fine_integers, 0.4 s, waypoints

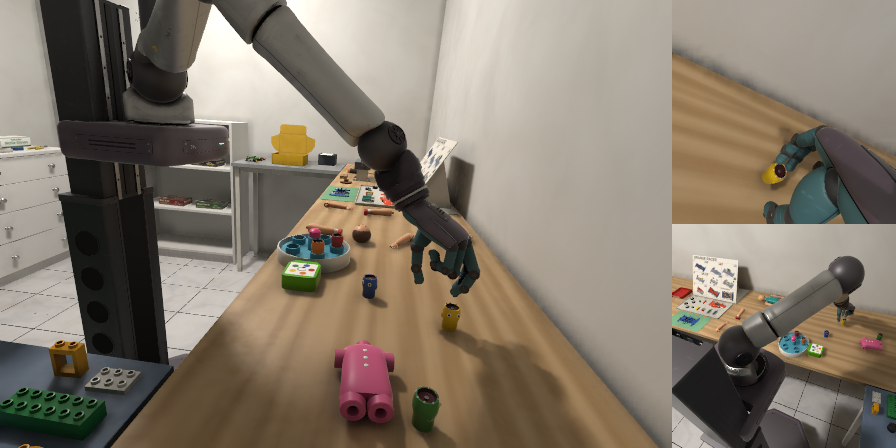R 682 -188 873, 0 0 -100, 96 -29 0, 44, tips 15 17 124, 24 76 126, 6 76 126, -10 40 66, -22 39 60. Base. Camera 598 -725 1116, -16 94 -29, 98 18 6
68189,-18850,87347,-25192,-18749,-15,4405,1488,1703,12450,2392,7605,12565,622,7612,12559,-975,4040,6620,-2164,3933,5984,0,0,0

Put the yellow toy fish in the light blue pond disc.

70875,-20648,86799,-25302,-18587,-10,4449,1496,1632,12452,2392,7683,12560,618,7684,12554,-977,4037,6593,-2147,3935,5996,-3,0,0
